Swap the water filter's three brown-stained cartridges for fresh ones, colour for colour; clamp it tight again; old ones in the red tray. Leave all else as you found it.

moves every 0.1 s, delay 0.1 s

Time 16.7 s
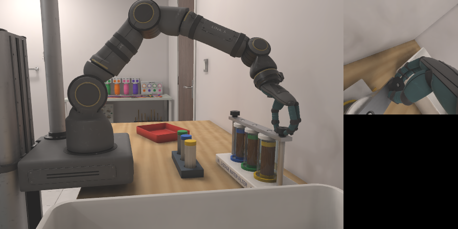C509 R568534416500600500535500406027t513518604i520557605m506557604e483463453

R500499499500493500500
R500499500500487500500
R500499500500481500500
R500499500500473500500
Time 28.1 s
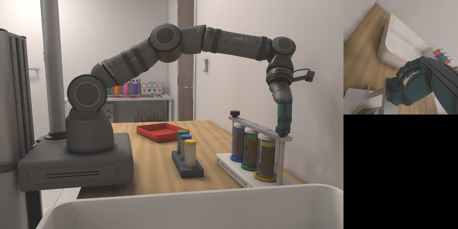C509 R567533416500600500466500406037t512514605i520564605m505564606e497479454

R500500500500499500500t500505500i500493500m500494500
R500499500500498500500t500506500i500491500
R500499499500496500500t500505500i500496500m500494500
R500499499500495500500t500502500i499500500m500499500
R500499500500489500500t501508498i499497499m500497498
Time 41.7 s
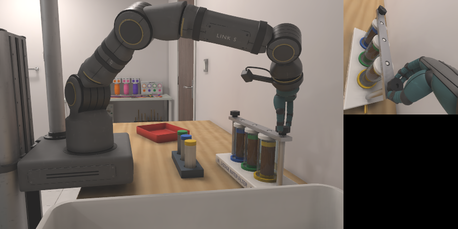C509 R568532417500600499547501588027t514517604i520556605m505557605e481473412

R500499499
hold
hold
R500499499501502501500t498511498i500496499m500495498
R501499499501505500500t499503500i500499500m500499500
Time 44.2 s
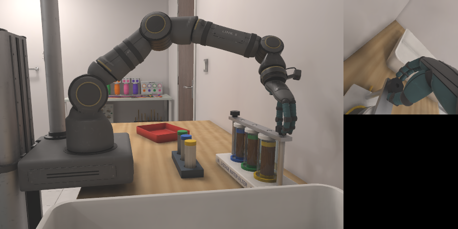C509 R568532415500600500486500401037t512514604i520564606m506564606e492473456

R499500500500508500500
hold
hold
R500500500500499500500t500502500i500497500m500498500
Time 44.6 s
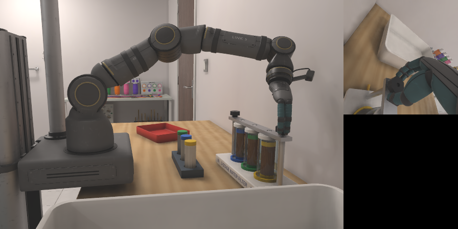C509 R567533416500600500466500406037t512514604i520564606m506564606e497479455

R500500500500498500500t500505500i500494500m500494500
R500499500500496500500
R500499499500494500500t500504500i500494500m500494500
R500499499500487500500t500502499i500498499m500498499
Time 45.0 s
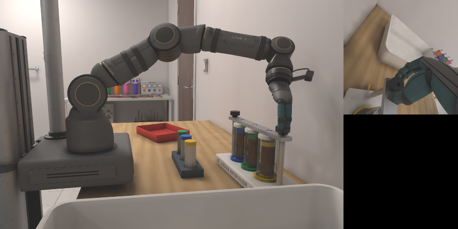C509 R567533416500600500468500405030t513517604i520560606m506560606e496479455

R500499499500479500500t501508498i500496498m500497498
R500499500500464500500t501514497i500494498m500495498
R500499499500452500500t501516497i499493499m499494498
R500499500500443500500i499493499
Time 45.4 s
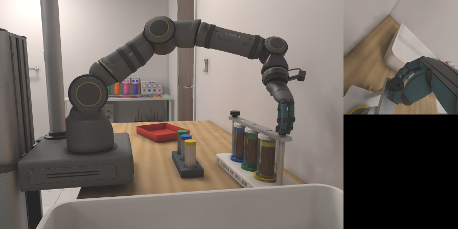C509 R568533416500600500490500400029t513517604i520558605m506559605e491472457

R500499500500440500500m500494498
R500499500500439500500t500515497i499492498
R500500500500440500500
R500500500501442500500
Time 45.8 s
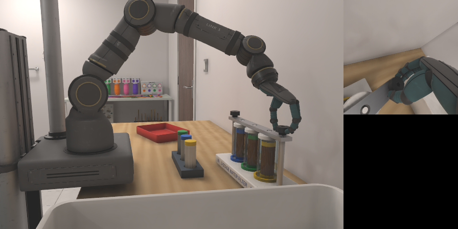C509 R568533416500600500557500418028t514518604i520558605m505558605e478459452

R500500500501444500500
R500500500500445500500
R500500500500445500500
R501499500501443500500
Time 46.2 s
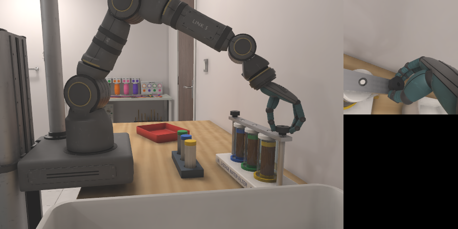C509 R567533416499600500596501473027t513519604i520559605m505559605e472456438

R501499500502441500500
R501499501502440499500e513530449
R500499501502439499500
R500498500502439499500
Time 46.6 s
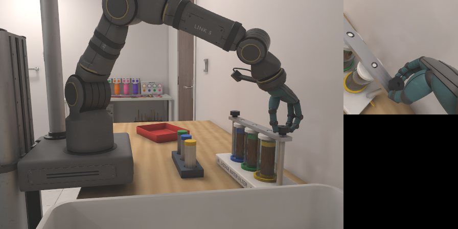C509 R568533416499600498591502541028t513518604i520558605m505559605e473461421

R500499500502439500500
R499499500501452500500
hold
R499499500500490500500
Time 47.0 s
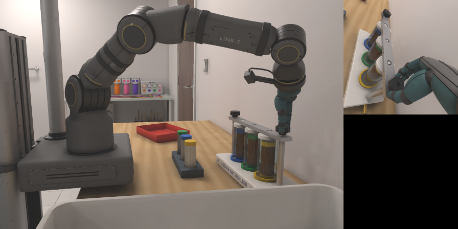C509 R568533416500600500542500591028t513518605i520558605m505558605e484477411

hold
hold
Rt500514496i499493498
R500499500500502500500t500507499i500496499m500497499
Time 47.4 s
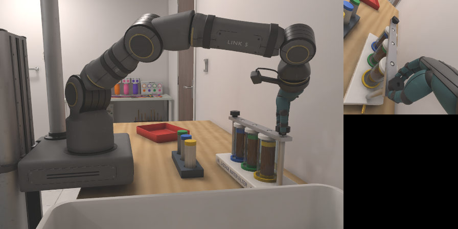C509 R567533416500600500534500594028t513518605i520558605m505559605e486480411

R500499500500505500500t500499500i500501500m500501500
R500499500500513500500
R500499500500522500500t500499500i500502500m500502500
R500499500500537500500t501498500i500502500m500502500
